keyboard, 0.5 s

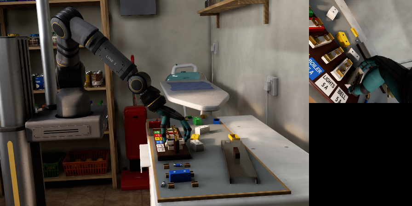R 53 336 1146, 1 99 -17, 100 0 5, 52, tips 13 7 105, 20 71 105, 6 72 105. Base. Camera 399, -1 18 98, 100 4 0

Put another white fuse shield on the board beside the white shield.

> a1 f11 x15
